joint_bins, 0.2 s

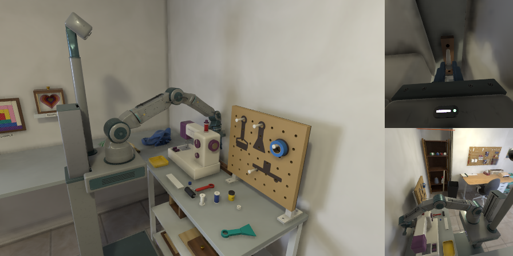R joints -4 61 -4 63 -17 58 102, 720 -43 125, -1 -31 -95, 100 0 0, 17. Torso joints 601. Base. Camera -166 -1123 722, 50 81 -31, 85 -52 1

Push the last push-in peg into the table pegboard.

127 117 126 131 129 133 126 0 128 128 128 128
